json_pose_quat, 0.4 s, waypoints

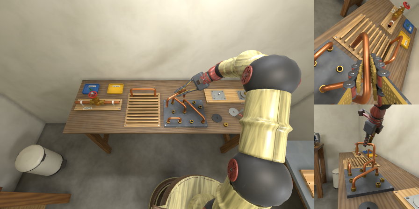R 610 225 1070, -22 70 -68, 56 66 50, 13. Camera 48 212 1775, 52 15 -84, 27 -96 0
{"arm": {"position": [0.610, 0.225, 1.070], "rotation": [0.215, -0.235, -0.885, -0.339], "gripper": 0.013}}

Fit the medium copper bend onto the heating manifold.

{"arm": {"position": [0.615, 0.081, 1.048], "rotation": [0.271, -0.076, -0.912, -0.297], "gripper": 0.000}}
